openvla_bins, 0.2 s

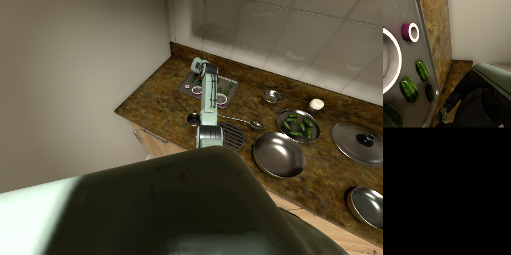R 77 -366 953, 44 -23 87, -81 -52 27, 10, tips 19 35 149, 21 74 150, 8 53 83, -14 49 73. Base. Head 76 58. Camera 1526, 0 -53 -85

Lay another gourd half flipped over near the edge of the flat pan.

136 126 108 135 126 149 0 128 128 128 128 128 128 128 128 128 128 128 128 128 128 128 128 128
